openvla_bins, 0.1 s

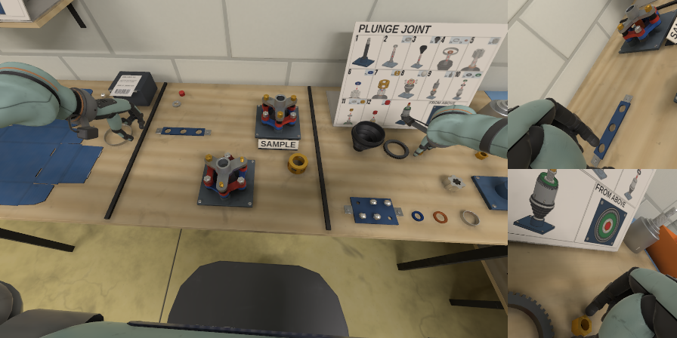R 534 -58 646, 1 52 86, 88 -41 24, 15, tips 12 20 105, 13 59 105, 6 36 62. L -294 -94 501, 1 51 86, -40 79 -46, 16, tips 13 -19 104, 13 -59 105, 5 -36 62. Base. Camera 540, -1 -52 -86

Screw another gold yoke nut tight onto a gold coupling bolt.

128 128 128 128 128 128 24 128 130 128 128 126 128 128 128 128 128 128 128 128 128 128 50 128 128 128 128 128 128 128 128 128 128 128 128
